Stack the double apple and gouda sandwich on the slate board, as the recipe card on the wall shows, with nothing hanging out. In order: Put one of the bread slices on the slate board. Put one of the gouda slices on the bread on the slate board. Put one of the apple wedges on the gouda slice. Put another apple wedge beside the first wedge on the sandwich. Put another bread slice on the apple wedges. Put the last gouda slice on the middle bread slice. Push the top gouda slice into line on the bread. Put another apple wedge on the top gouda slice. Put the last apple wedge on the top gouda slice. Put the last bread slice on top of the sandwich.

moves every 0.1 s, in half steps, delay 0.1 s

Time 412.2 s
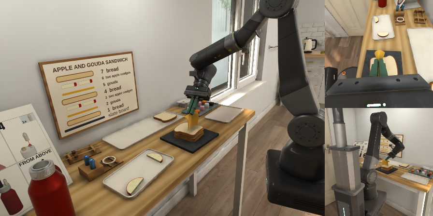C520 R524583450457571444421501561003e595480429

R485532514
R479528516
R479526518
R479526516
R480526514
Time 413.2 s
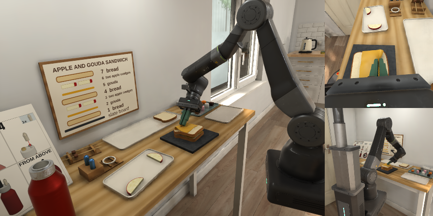C520 R515598457457571444421500561003e582488440

R501500498
hold
hold
hold
hold
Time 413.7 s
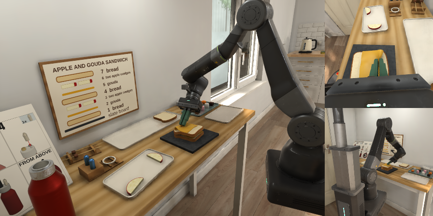C520 R515598457457571444421500561003e582488440

hold
hold
hold
hold
hold
hold
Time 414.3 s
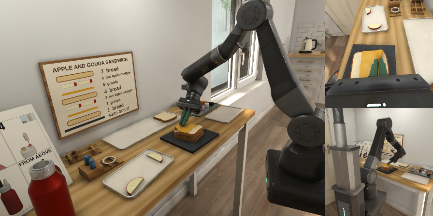C520 R515598457457571444421500561003e582488440

hold
hold
hold
hold
hold
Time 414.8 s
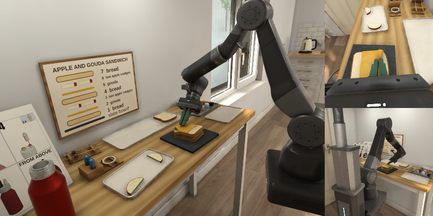C520 R515598457457571444421500561003e582488440

hold
hold
hold
hold
hold
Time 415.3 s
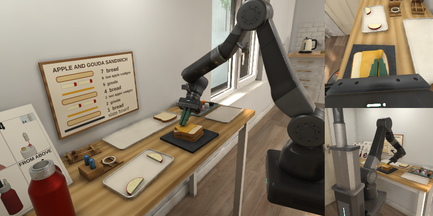C520 R515598457457571444421500561003e582488440

hold
hold
hold
hold
hold
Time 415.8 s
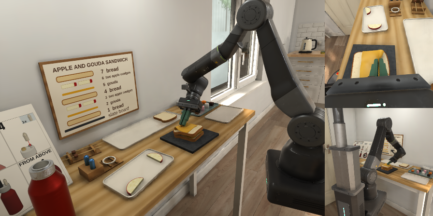C520 R515598457457571444421500561003e582488440

hold
hold
hold
hold
hold
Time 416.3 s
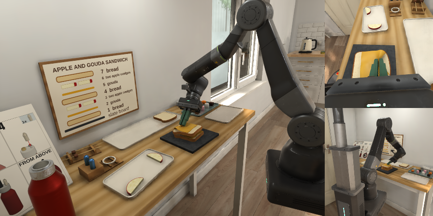C520 R515598457457571444421500561003e582488440

hold
hold
hold
hold
hold
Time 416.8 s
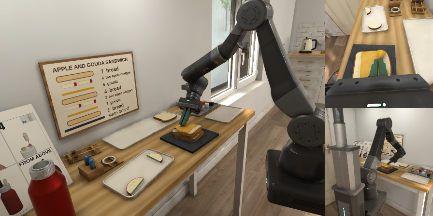C520 R515599457457571444421500561003e582488440

hold
hold
hold
hold
hold
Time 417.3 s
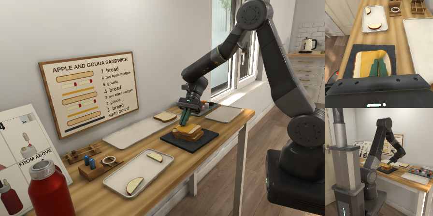C520 R515599457457571444421500561003e582488440

hold
hold
hold
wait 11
R501500498499500502514
R501500498499500502510
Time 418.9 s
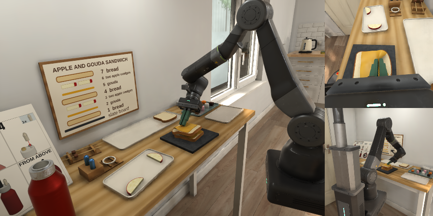C520 R515599457457571444421500561003e582488440

hold
R503498499
hold
hold
hold
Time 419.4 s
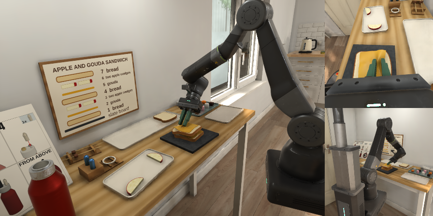C520 R515599457456570444421500561013e582488440

hold
hold
R501498498500500500510
hold
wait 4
R501500498499500497527
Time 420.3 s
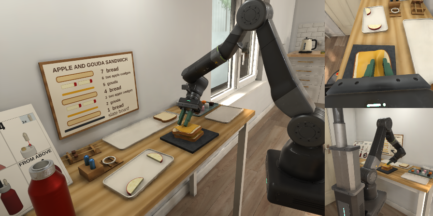C520 R515598457456570444421500561023e582488440

R500498500494500492500
R499496502493500489536
hold
hold
hold
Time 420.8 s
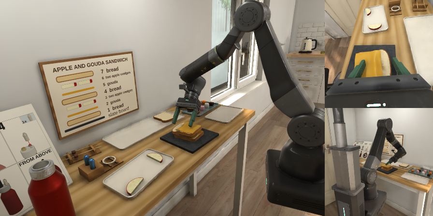C520 R515598457461571441421507561080e580489441

hold
hold
R501502498497500497500
R501506498494500494496
R500506500494500492500
R501504498496500494491
